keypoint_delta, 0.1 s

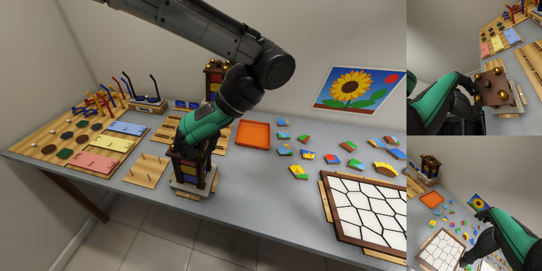R 409 43 188, 0 100 1, 16 -1 99, 96, tips 15 -12 123, 21 106 124, 4 106 125, -13 107 122, -28 104 102. L -17 279 249, 0 100 0, 100 0 6, 26, tips 15 -26 125, 24 -67 126, 6 -67 126, -10 -40 66, -22 -39 60. Base. Head 9 33. Camera 461, -2 68 73, 100 3 0

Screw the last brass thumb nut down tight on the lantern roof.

R500500500 L499503500489501500512501501t500494500i500506500m500506500r500500500l500500500 B500500500
